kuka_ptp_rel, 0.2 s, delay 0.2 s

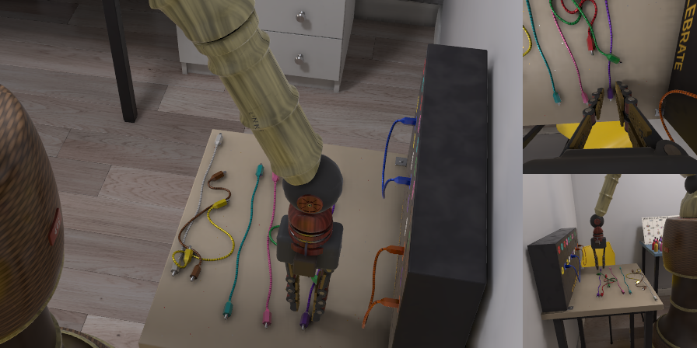R joints 6 40 37 79 -2 24 94, 616 -65 801, 0 -2 -100, 99 -14 1, 24. Torso joints 324. Camera 603 -798 1878, -5 68 -73, 100 7 -1

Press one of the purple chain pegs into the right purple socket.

PTP_REL {A1 0.00, A2 0.30, A3 0.14, A4 -0.13, A5 -0.02, A6 -0.31, A7 0.03}
